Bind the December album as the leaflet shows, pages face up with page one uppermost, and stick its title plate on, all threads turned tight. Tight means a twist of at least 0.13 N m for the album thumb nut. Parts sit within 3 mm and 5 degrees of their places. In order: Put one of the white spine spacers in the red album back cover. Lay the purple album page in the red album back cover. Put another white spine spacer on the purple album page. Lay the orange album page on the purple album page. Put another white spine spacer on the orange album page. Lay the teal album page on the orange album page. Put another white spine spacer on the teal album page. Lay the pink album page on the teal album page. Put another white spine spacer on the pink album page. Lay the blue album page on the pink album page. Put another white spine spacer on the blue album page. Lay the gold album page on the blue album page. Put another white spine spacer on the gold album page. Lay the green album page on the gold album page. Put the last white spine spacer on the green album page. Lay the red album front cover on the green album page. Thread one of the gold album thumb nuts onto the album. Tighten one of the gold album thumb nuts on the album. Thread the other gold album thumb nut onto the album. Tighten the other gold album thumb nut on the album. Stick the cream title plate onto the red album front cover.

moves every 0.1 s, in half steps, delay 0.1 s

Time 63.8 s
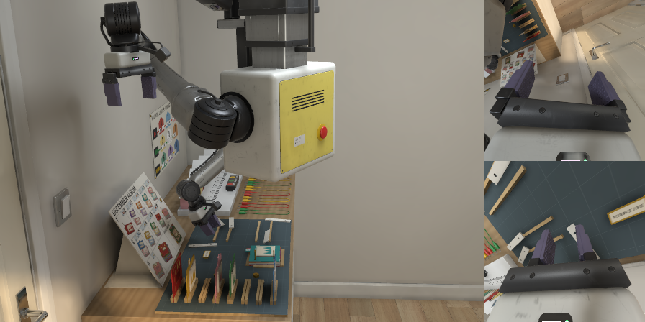C515 R467691705539592507463523410038e511602729 L436544551503600499437501422094e425520630

R459512502483450537500e521494515
R469518500483452537500
R480526498485456536500
R492524498488466526500
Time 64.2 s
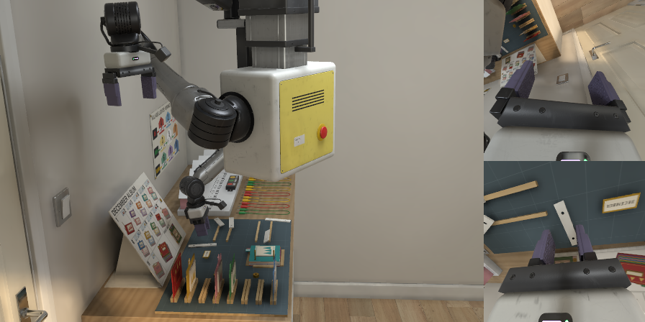C515 R459694705511599504494505400038e516602731 L436544551503600499437501422094e425520630

R496518498492478517500
R496510500496490509500
hold
hold
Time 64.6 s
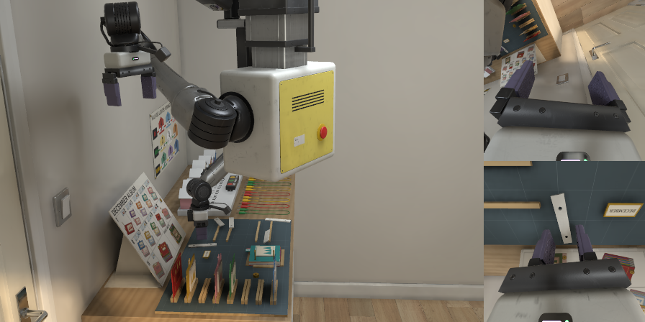C515 R458697705500600500508500400038e518603732 L436544552503600499437501422094e425520630

hold
R500520500499500498492
R500538500
R502544499
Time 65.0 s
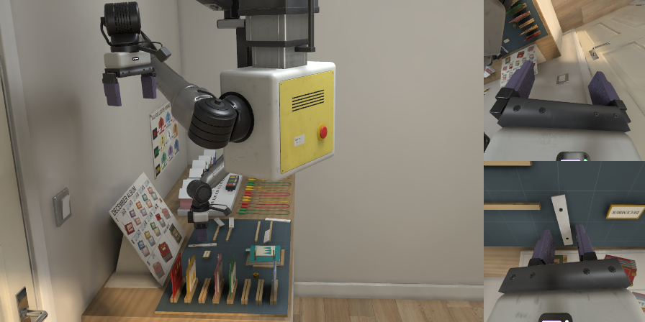C515 R458701705501600500508500400038e518606730 L436544552503600499437501422094e425520630

R501536502
R498522501
hold
R500502500
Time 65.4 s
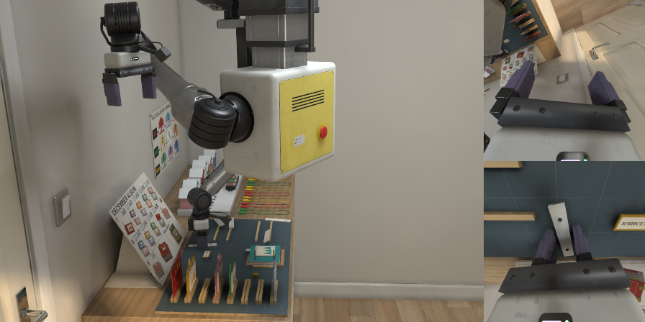C515 R458706705501600500508500400030e517609728 L436544551503600499437501422094e425520630

R503500501500500500470
hold
R500500500
hold
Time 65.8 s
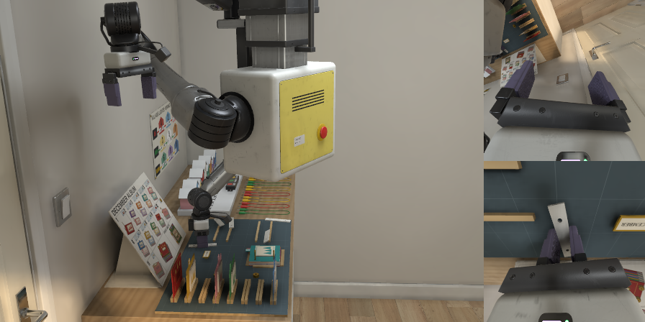C515 R458706705501600500508500400019e517609728 L436544552503600499437501422094e425520630

hold
hold
R526478481500502500500e513484518
R556458458500506500500e535474533
R588454437500508500500e551480536
